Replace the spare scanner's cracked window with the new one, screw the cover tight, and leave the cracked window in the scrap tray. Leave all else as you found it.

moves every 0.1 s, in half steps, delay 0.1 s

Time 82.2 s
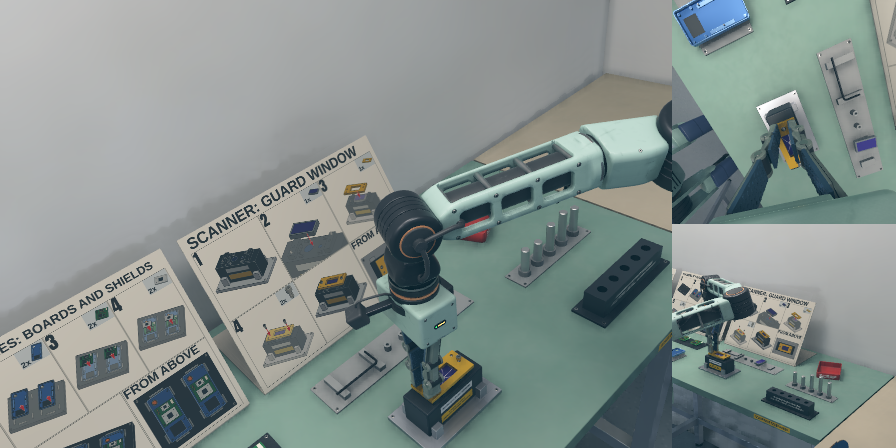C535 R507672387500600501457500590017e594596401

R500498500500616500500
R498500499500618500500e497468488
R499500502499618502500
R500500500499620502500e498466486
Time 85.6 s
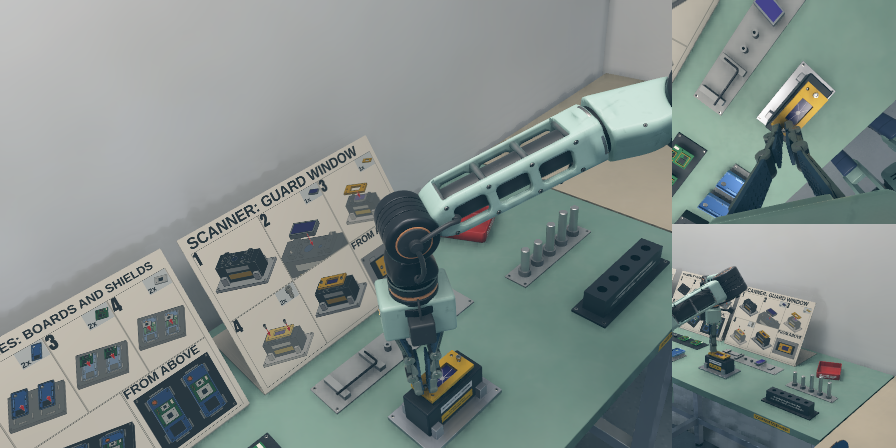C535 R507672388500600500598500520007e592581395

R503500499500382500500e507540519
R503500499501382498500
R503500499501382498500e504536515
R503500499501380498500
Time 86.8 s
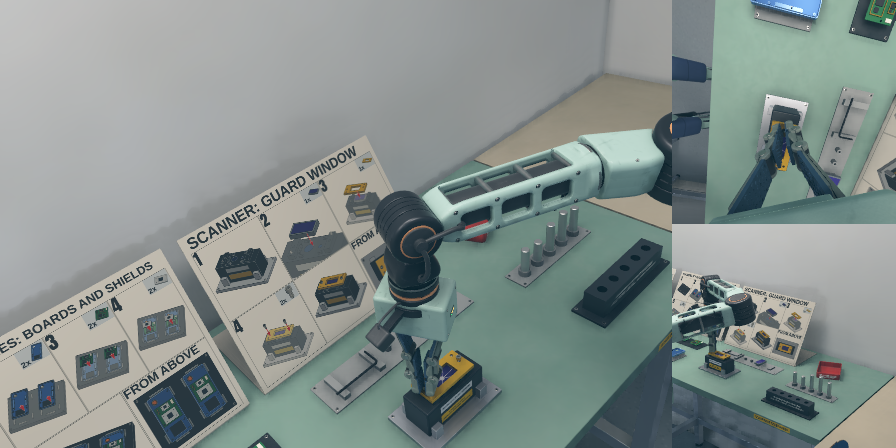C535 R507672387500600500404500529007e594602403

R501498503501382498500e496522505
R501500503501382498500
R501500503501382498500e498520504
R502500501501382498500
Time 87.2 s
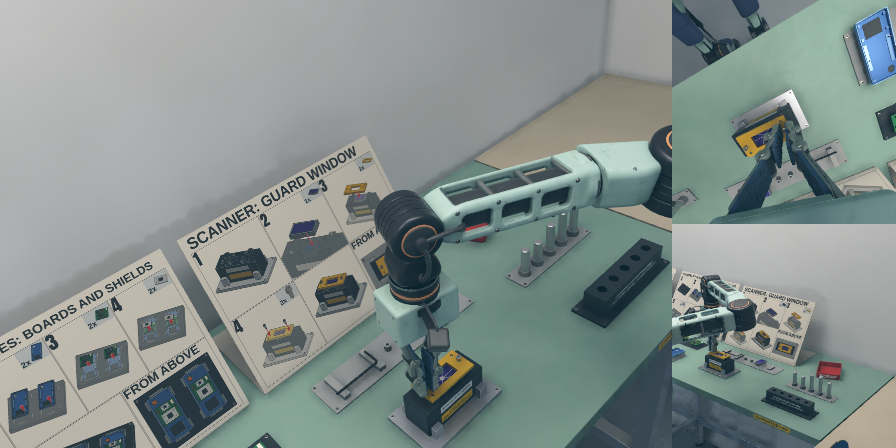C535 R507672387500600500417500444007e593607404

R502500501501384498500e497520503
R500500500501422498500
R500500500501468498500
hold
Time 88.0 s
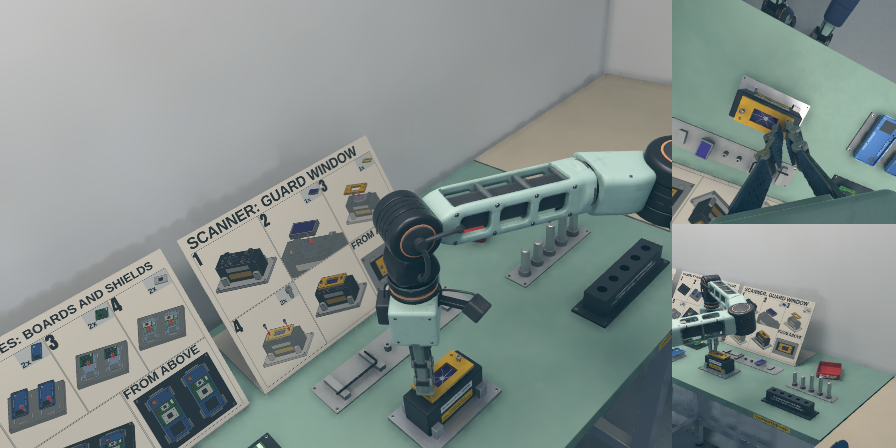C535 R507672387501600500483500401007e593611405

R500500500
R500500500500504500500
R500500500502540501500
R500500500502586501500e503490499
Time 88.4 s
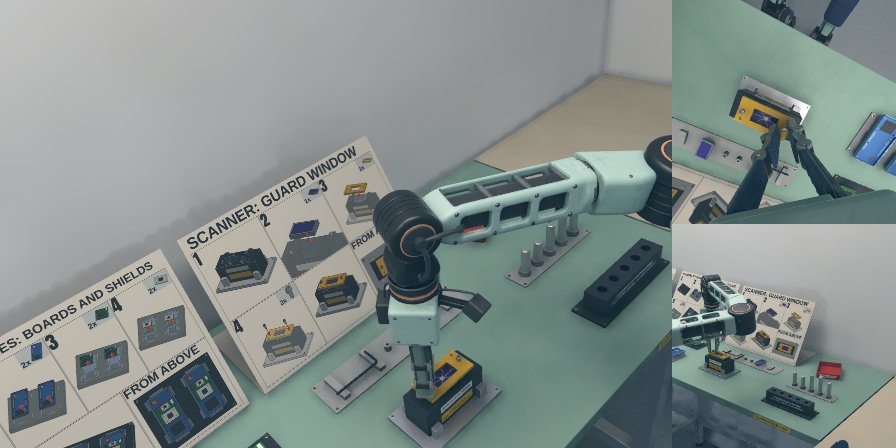C535 R507672387501600500482500402016e593611405

R500498500499612502500
R500500500499618502500e503482497
R500500500499616502500
R500500500499618502500e502482496
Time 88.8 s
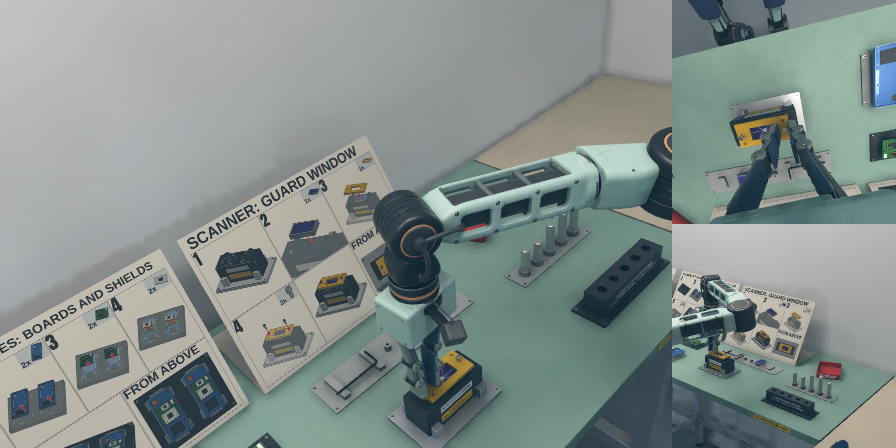C535 R507672387500600500420500440016e593608404

R500500500499618502500
R500500500500618500500e504476495
R500500500500620500500
R500498500499616502500e501476494
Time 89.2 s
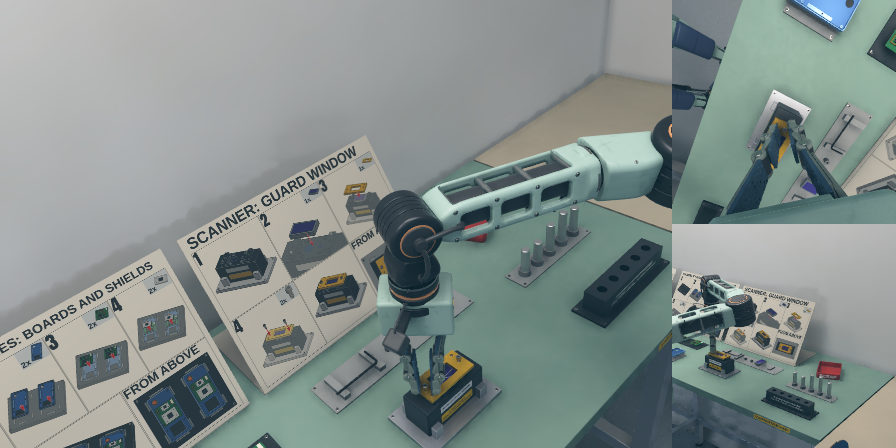C535 R507672387501600500403501525016e593603403

R500500500501618503500
R500500500501618503500e502474492
R500500500499618502500
R499500502499620502500e500472491
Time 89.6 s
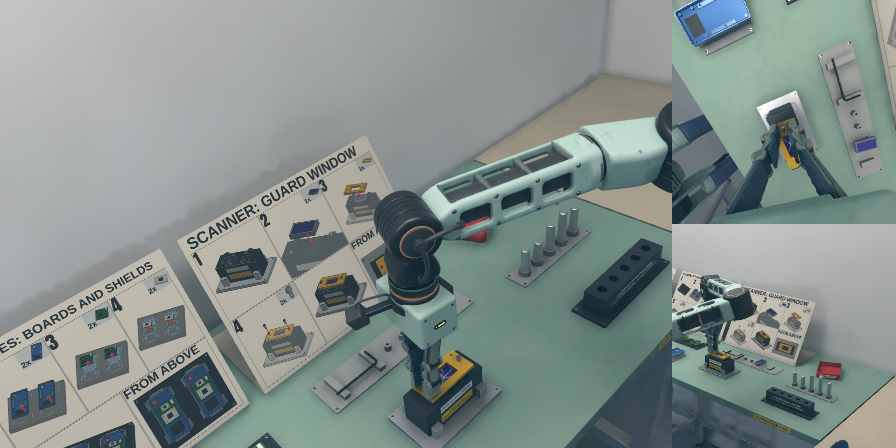C535 R507672387500600501457500590016e594596402

R499498502500618500500
R500500500500618500500e497468488
R500500500499618502500
R500500500499616502500e498466486
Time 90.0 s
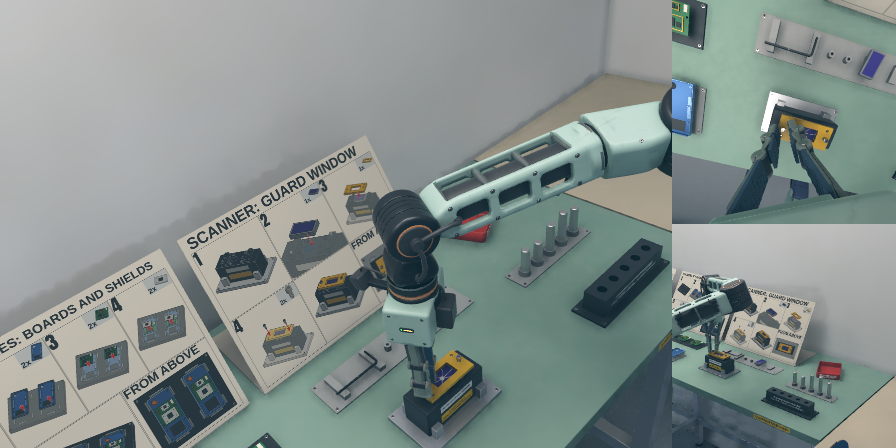C535 R507672387501600500544500590016e593590399

R500500500500618500500
R500500500500618500500e493464481
R500500500502616501500
R500500500502616501500e492462479
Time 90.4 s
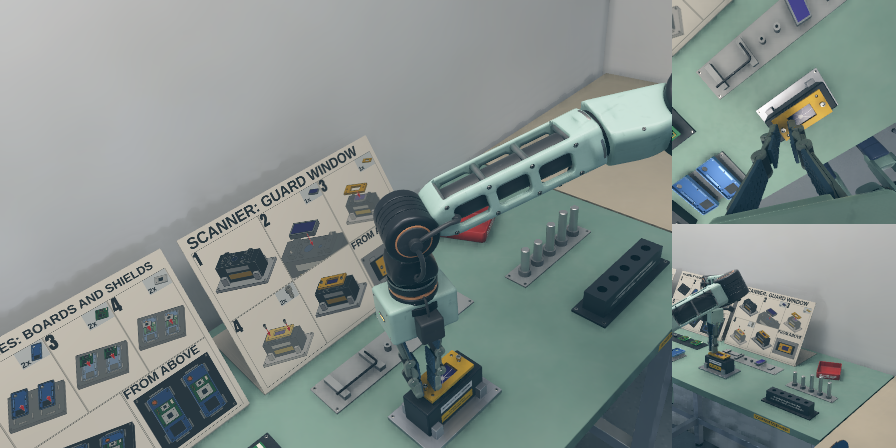C535 R507672388501600500597500523016e592582395

R499498497499618502500
R500500500499618502500e491462476
R500500500500620500500
R500500500500616500500e485462471
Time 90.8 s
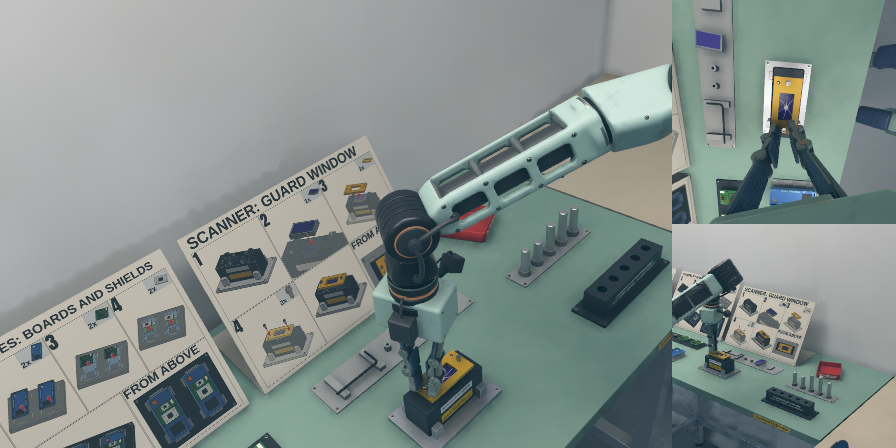C535 R507672388500600500580500440016e590573390

R500498500500578500500
R502500501500532500500
R499500502
R500500500500500500500
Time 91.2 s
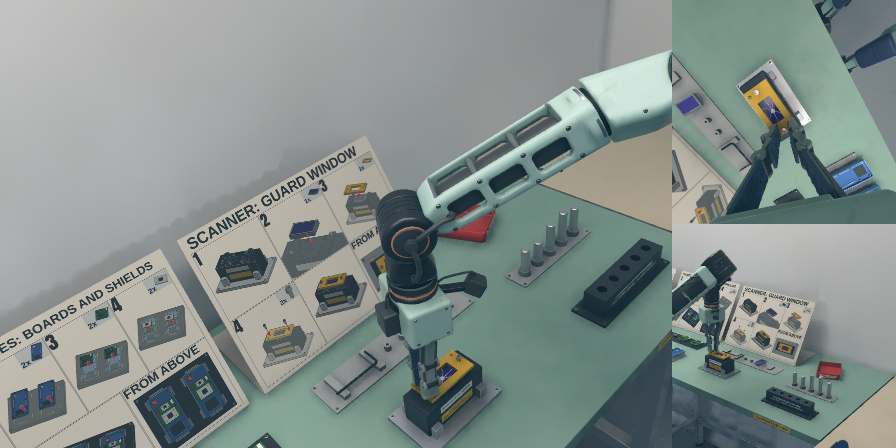C535 R507672388501600500534500406016e588567386

R500500500500500500484
hold
hold
hold
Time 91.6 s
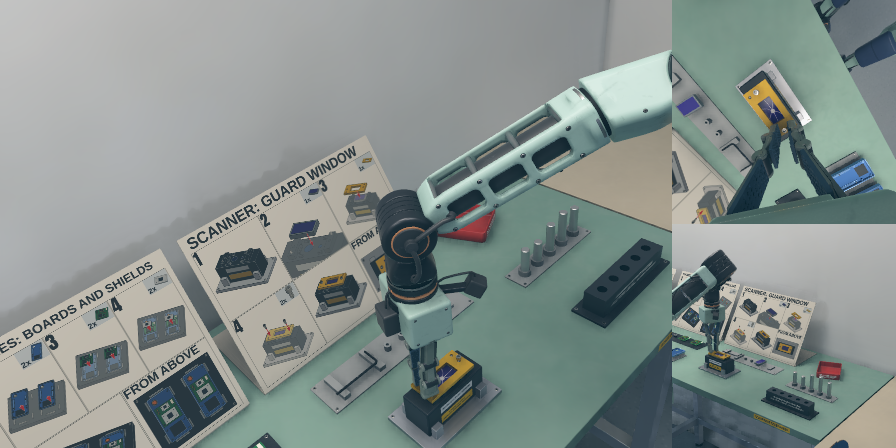C535 R507672388501600500534500406011e588567386

hold
hold
R500500500500496500500
R500500500500460500500
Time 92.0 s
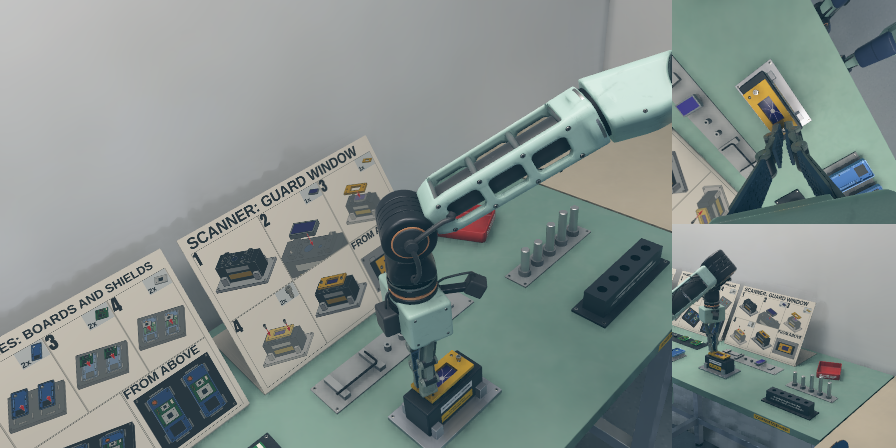C535 R507672388501600500534500406007e588567386

R500500500500416500500e513530524
R500500500500390500500
R500500500500384500500e514544531
R500498500498384499500
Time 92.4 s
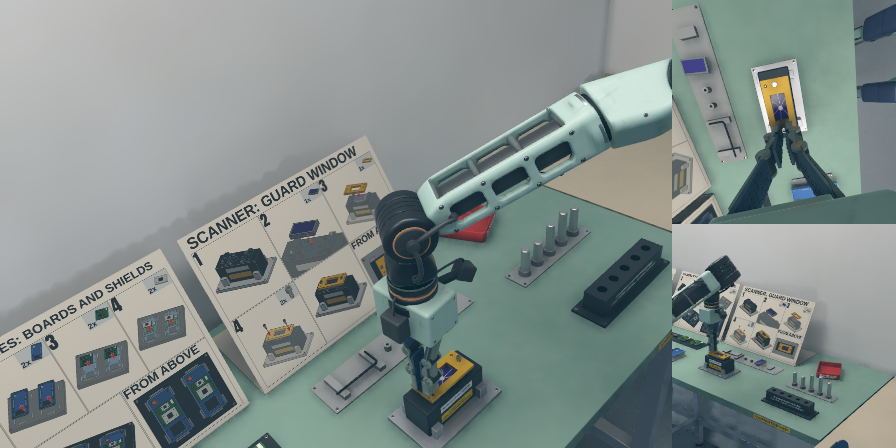C535 R507672388500600500576500436007e590572390

R500498500498384499500
R500498500500384500500e510540522
R500498500500384500500
R500498500500382500500e509540519
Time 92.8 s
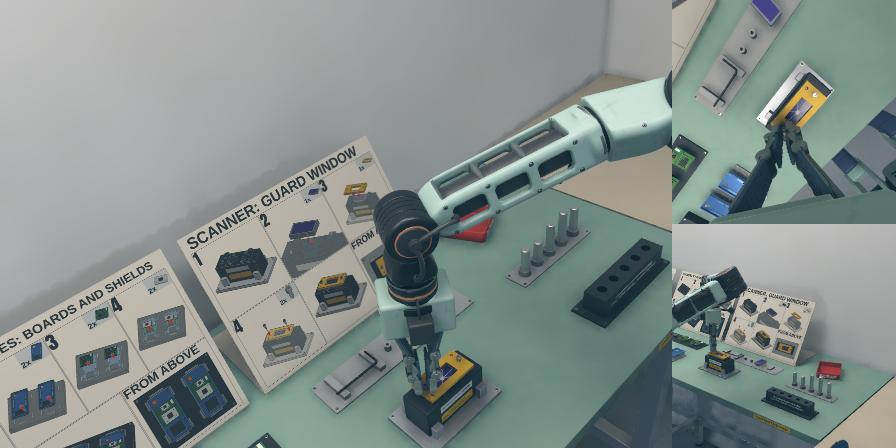C535 R507672387500600500599500517007e592581395

R503498499500384500500
R502498501498382499500e506536516
R500500500499384497500e501538516
R500502500501384498500
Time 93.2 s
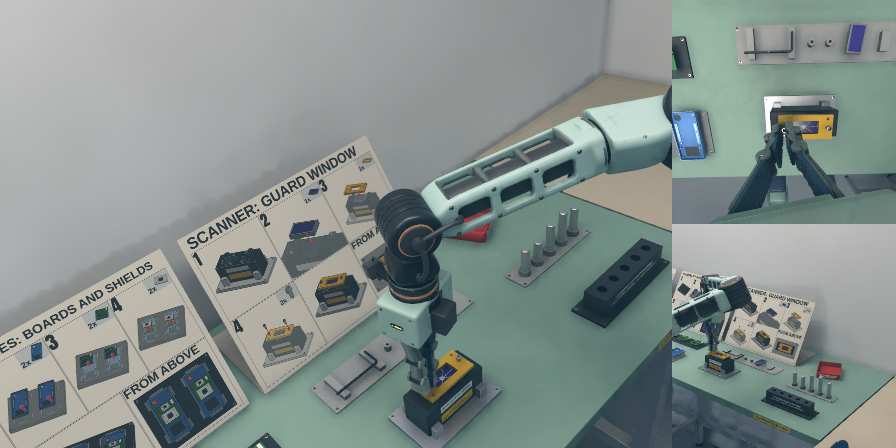C535 R507672387500600500550500586007e593589399

R503502499500386500500e506532511
R503500499500382500500
R502500501501386498500e502530510
R502500501501422498500
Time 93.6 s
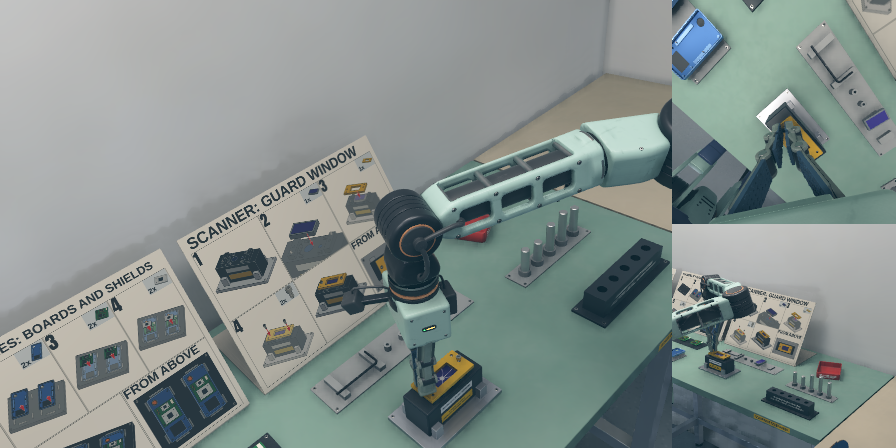C535 R507672387500600500466500594007e594596401

hold
hold
R502500501500500500500
hold
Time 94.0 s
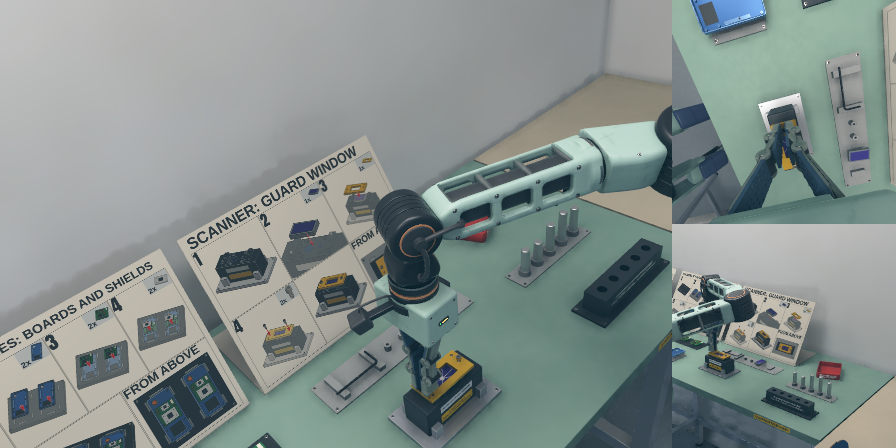C535 R507672387500600500436500577007e594599402

R502500501501500498515
R502500501501502498510
hold
hold
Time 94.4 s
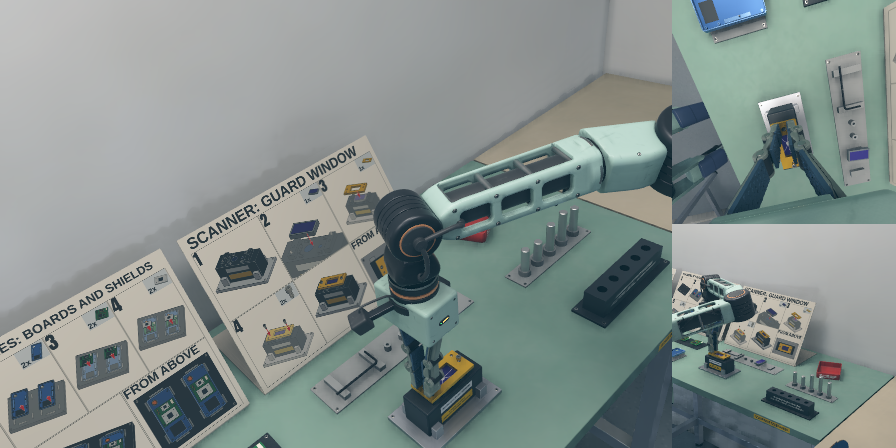C535 R507672387500600500436500576017e594599402

hold
R498490499
R500480500500502500540
R502478501505516504540
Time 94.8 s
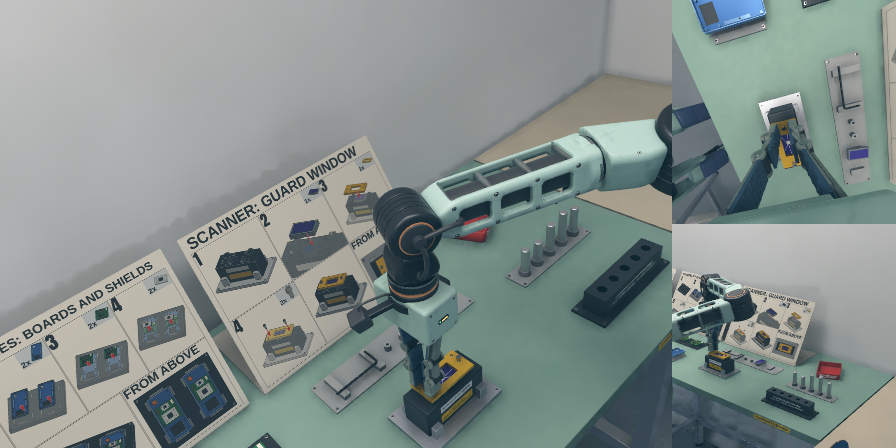C535 R507670387500600500436500577017e594598402

R503482503510538511540e523480493
R506484505515560520540e540472490
R512484508518576528540e551462484
R515486511515582534540e557464482
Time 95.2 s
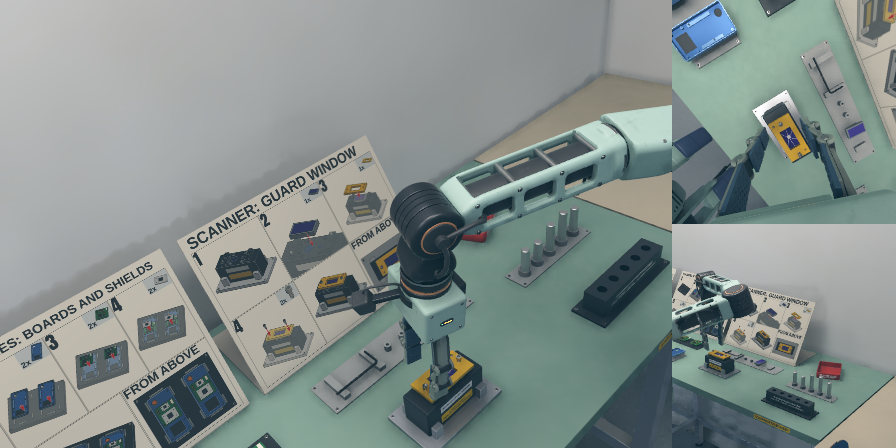C535 R508666388491599511466487593065e598593400

R518490513511582538537e558472480
R520496514508582544500e559482483
R520502514505580546500e553490485
R518508513501576549500e546504491
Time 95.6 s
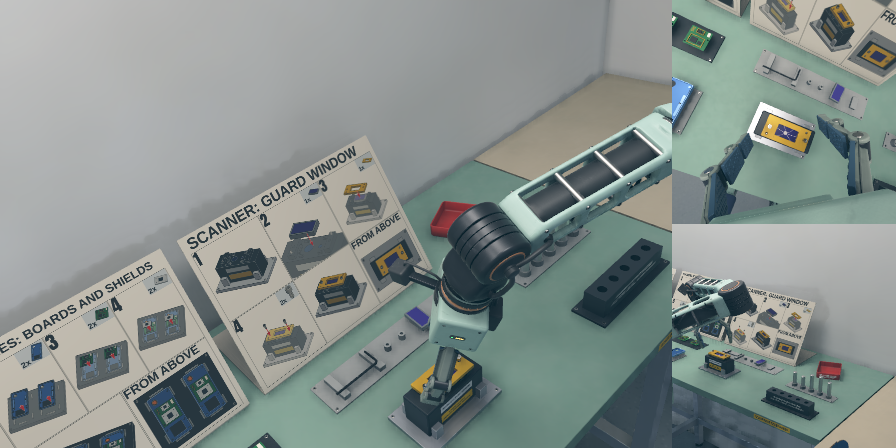C535 R512665391475592530531478593109e611587397

R515512511499572550500e538520500
R508512506499554541500e522526506
R502510501497536530500
R500506500498518514500
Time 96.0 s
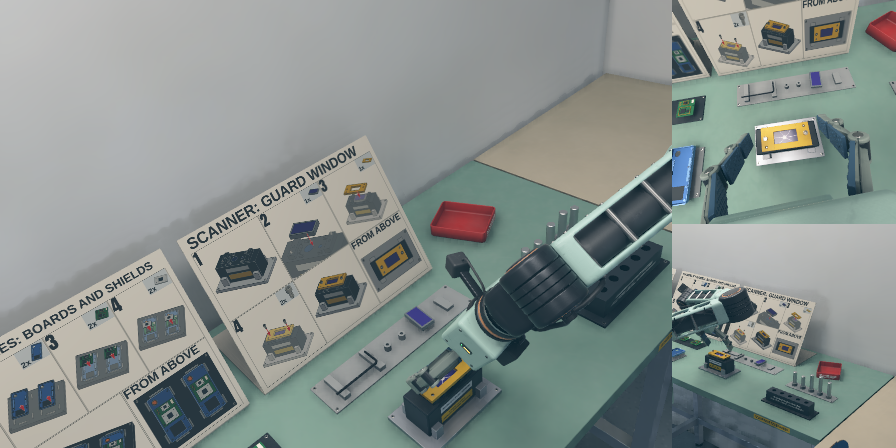C535 R515667393464582544573496568109e619590396

hold
R499500502500502500500
hold
R500500500
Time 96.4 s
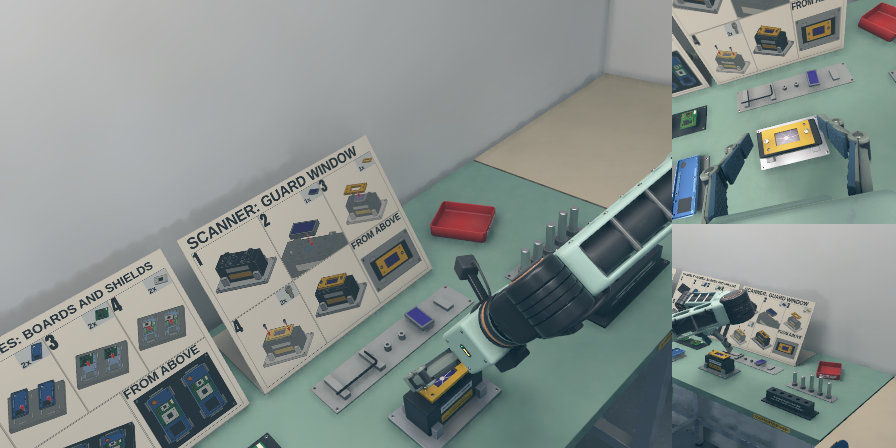C535 R515668393463581546577500563109e619592397

hold
R500508500500498500500
R500518500
R500524500
R498522499
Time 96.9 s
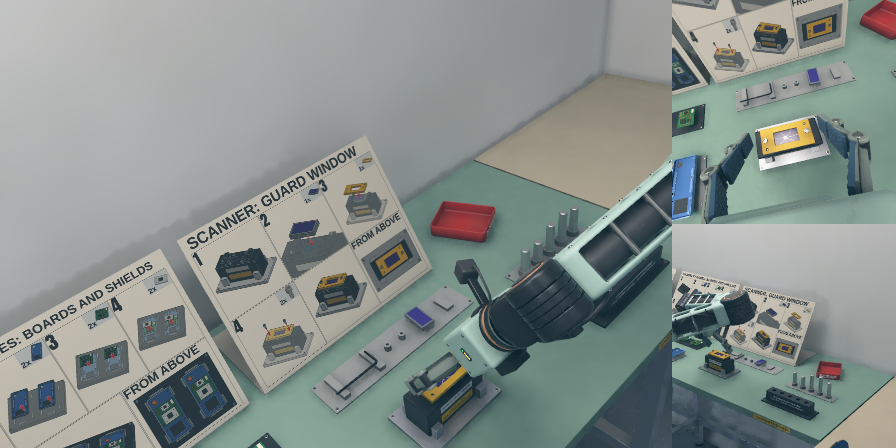C535 R515670393463581545577500564109e619592397

R500518500
R500512500
R501508498
R501504498498500499460
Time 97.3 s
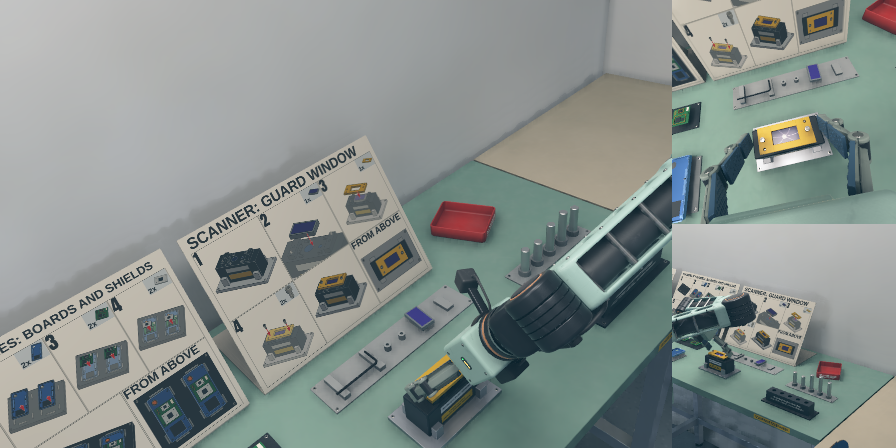C535 R515674393463581545577500564109e617594398

R500502500500500500460
R499500502500500500460
R500500500500500500460
R500500500500500500490
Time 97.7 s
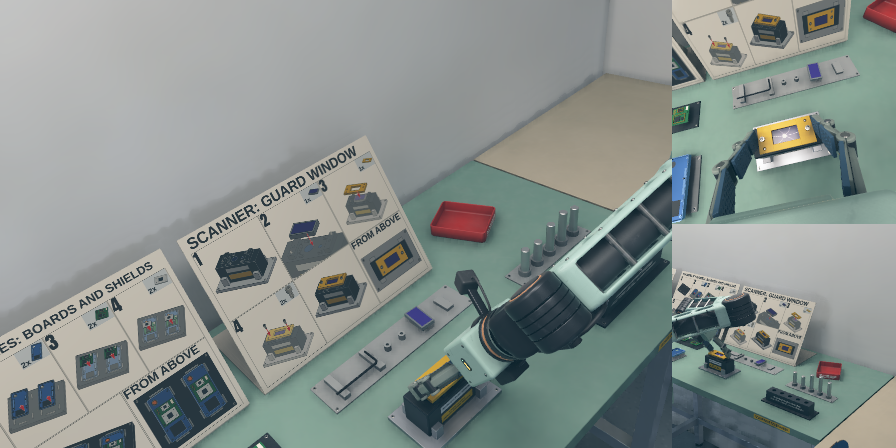C535 R515674393463581545577500564091e617594398

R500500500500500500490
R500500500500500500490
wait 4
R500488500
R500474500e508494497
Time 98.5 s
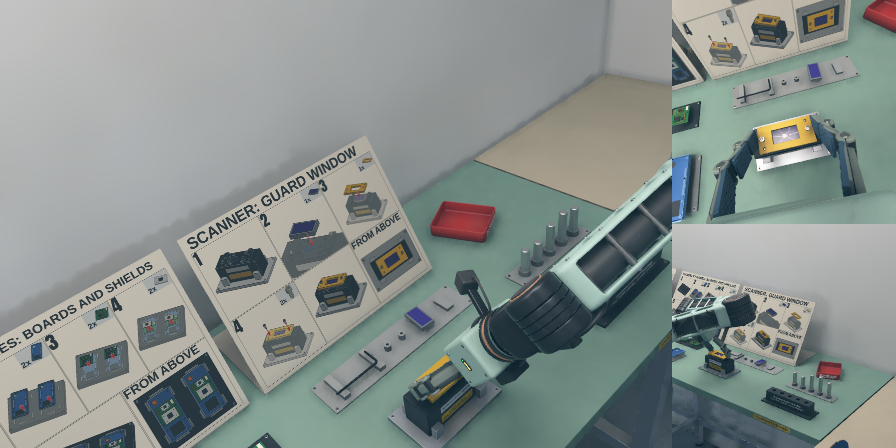C535 R515674393463581545577500564091e617594398

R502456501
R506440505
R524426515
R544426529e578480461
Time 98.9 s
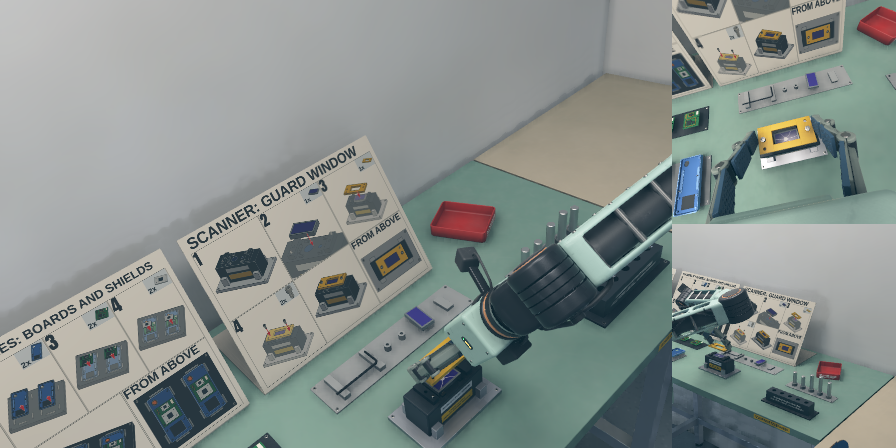C535 R516663394463581545577500564092e620590396

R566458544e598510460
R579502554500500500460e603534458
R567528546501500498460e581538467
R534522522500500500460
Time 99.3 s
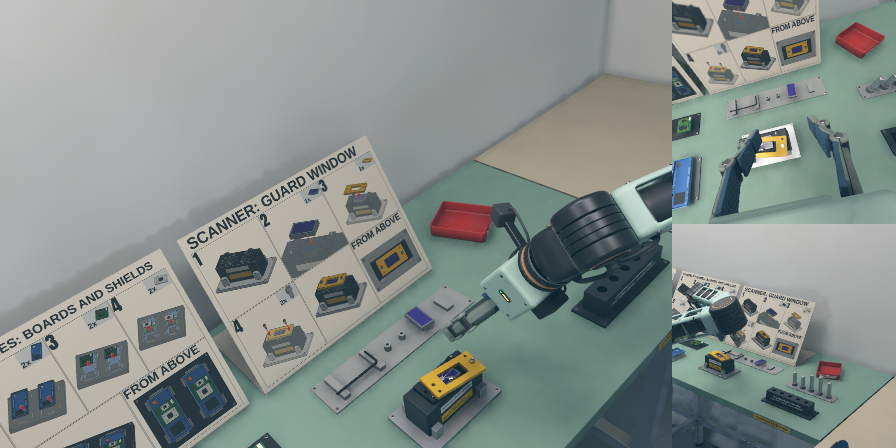C535 R530657403462581545577500564080e640591387

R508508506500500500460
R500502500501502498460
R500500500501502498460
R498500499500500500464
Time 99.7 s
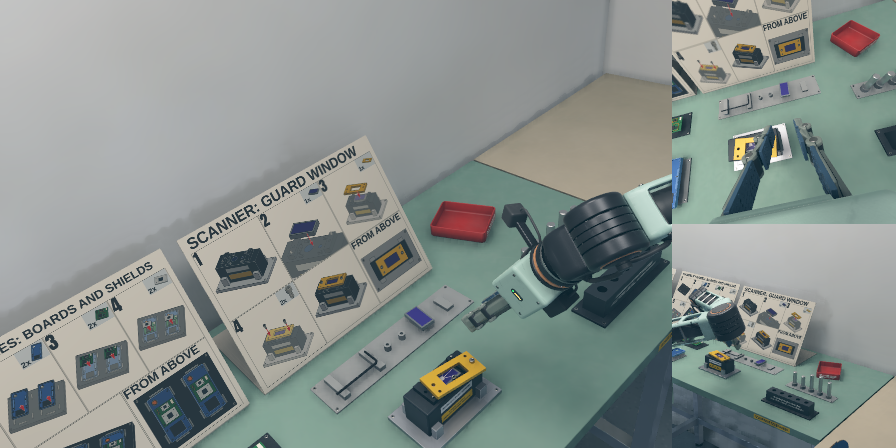C535 R533659405463581545577500564029e645594385

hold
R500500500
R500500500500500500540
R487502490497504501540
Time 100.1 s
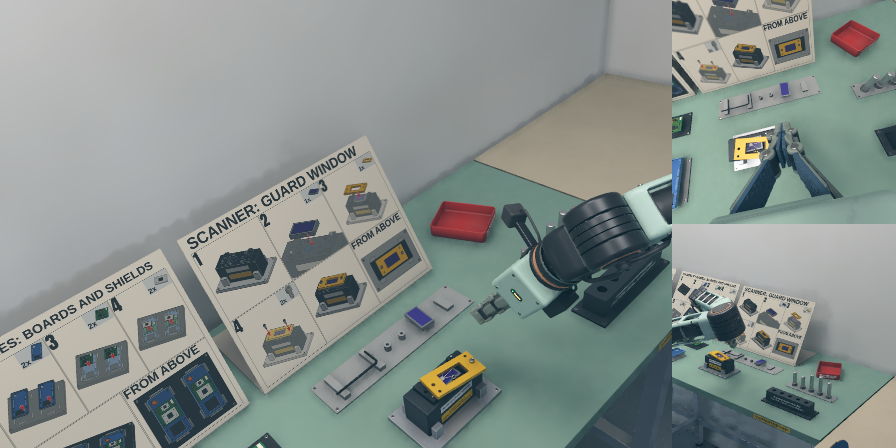C535 R532659405463581545577500564000e645594385

R468508474497510503540
R450520459495514502540
R440532448492516503540e396490549
R448534456492516503540e403502543
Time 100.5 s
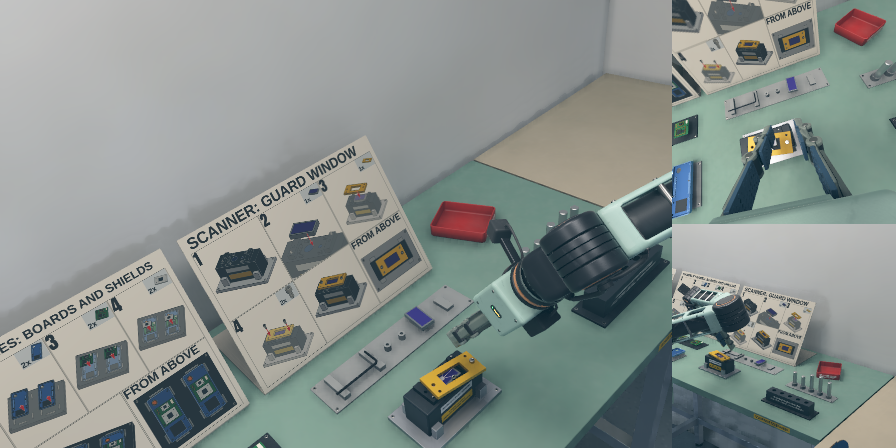C535 R525662398465582545582503558044e636591390

R467528471495510502540e435508527
R484516486497506501540
R495506496500502500530
hold
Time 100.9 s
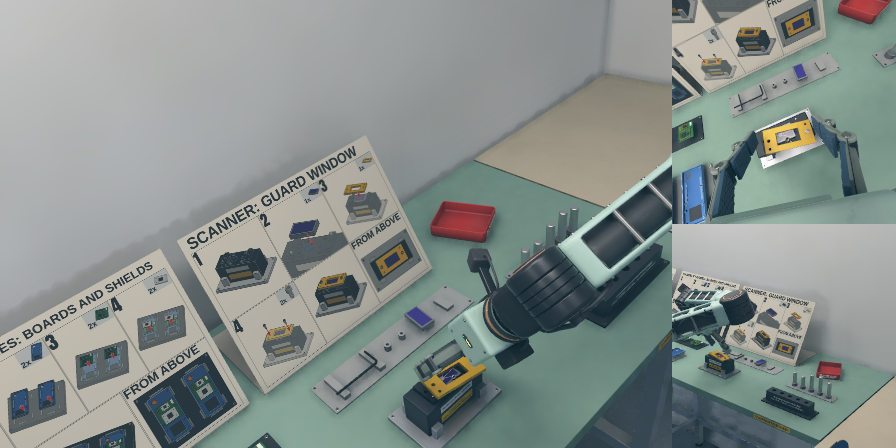C535 R518667393468583545586505551101e620591396

hold
R500510500498500499500
R500522500
R500524500
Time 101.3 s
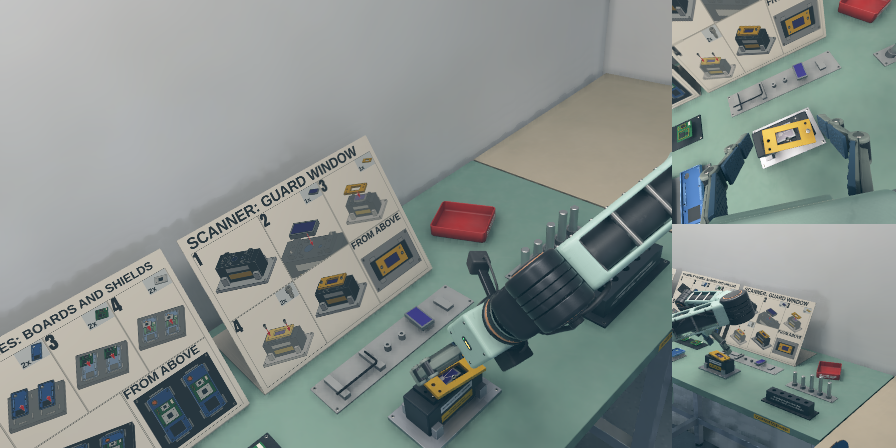C535 R518668393468584545586505552109e619592397

R501522498
R501518498
R500512500
R500506500
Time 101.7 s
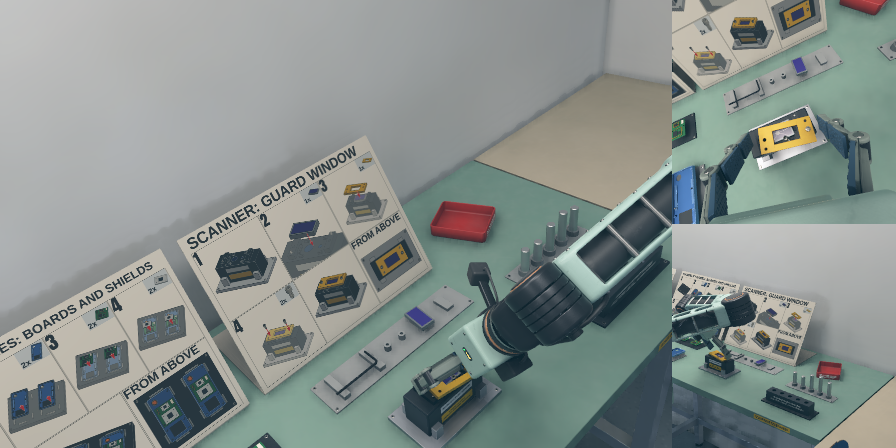C535 R518673393468584545586505552109e618594398

R500502500500500500460
R500500500500500500460
R500500500500500500460
R500500500500500500460
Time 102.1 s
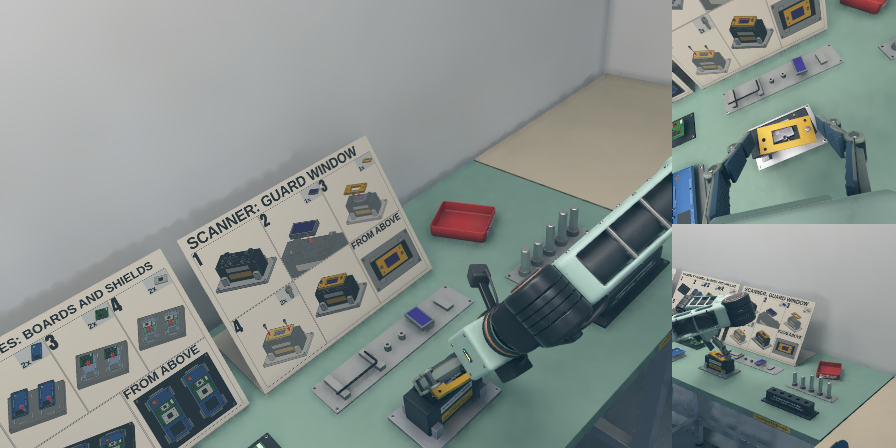C535 R518673393468583545585505552098e618594398

R500500500500500500460
R500500500500500500490
R500500500500500500490
R500500500500500500490
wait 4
R500486500
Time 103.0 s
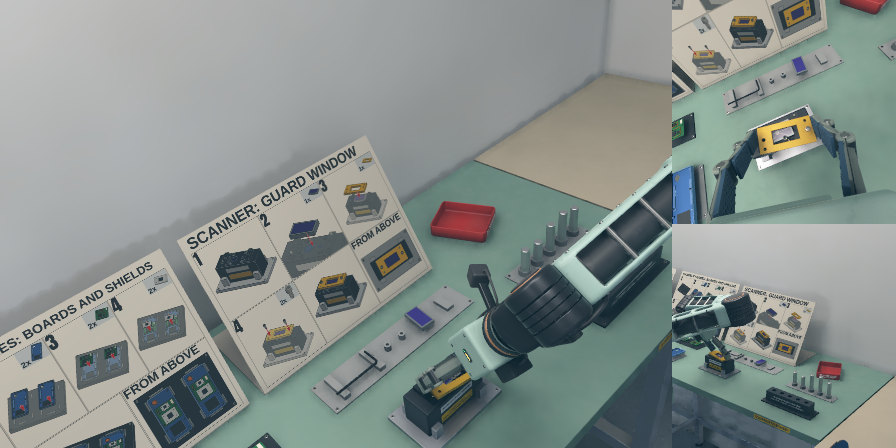C535 R518673393468583545585505552091e618594398

R500470500e513490495
R505452504500498500500e524482487
R515442511501496498500e541476479
R540442532501494498500e578486466
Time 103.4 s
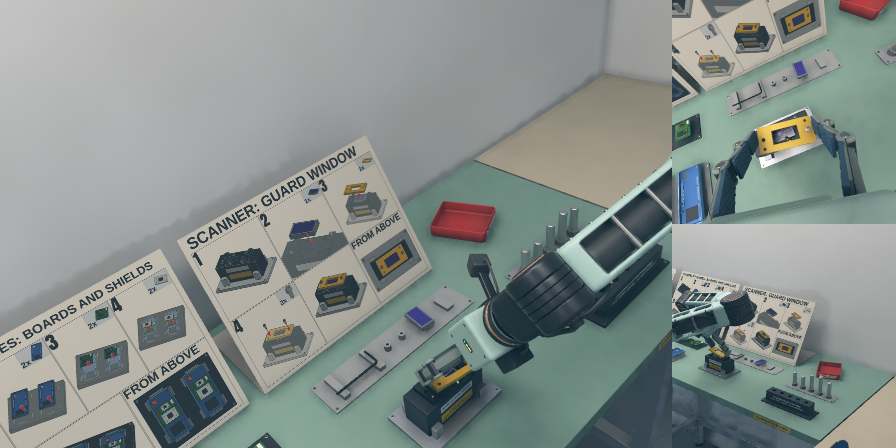C535 R519667393468584544585505552091e620592396

R567458551503492499500e610506452
R581496562503492499500e618532451
R581532564503492497500e605550454
R572562560503492497500e585558460
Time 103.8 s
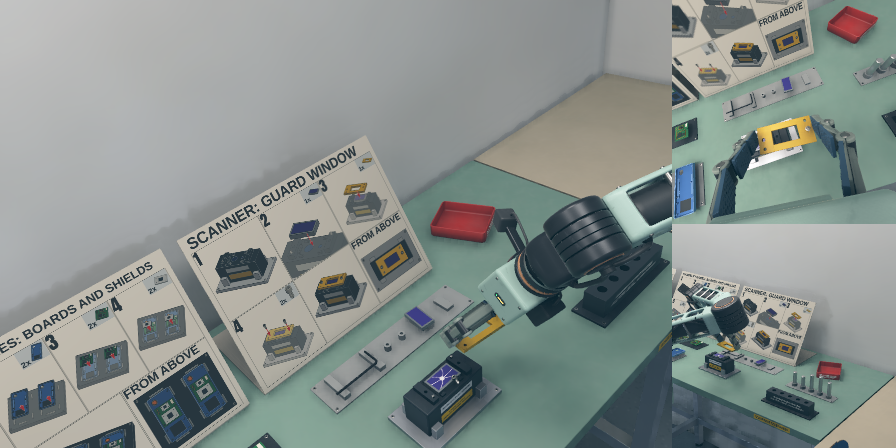C535 R531659402466583543582504557091e641593387

R561580548503494497500e568560468
R546592534503494499500e546562477
R531598523503494499500e530560487
R516578512501494498500e510546498
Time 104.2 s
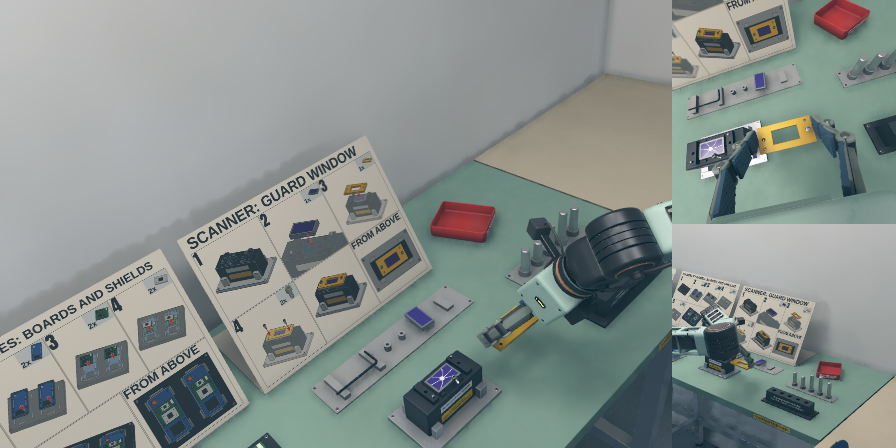C535 R544676413464583543579502562091e657606380

R505550503501496498500e501530503
R500524500e496516505
Re497506503
hold
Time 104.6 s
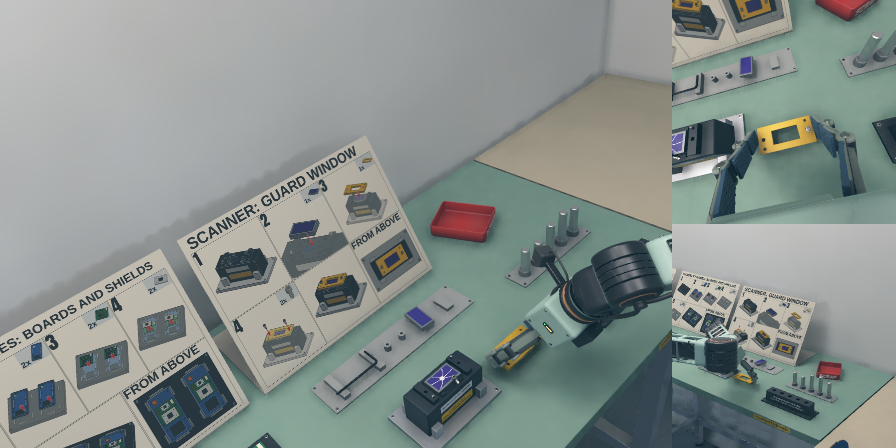C535 R547688415463583543577501564091e658614379

hold
hold
R500504500
R500508500
R500510500
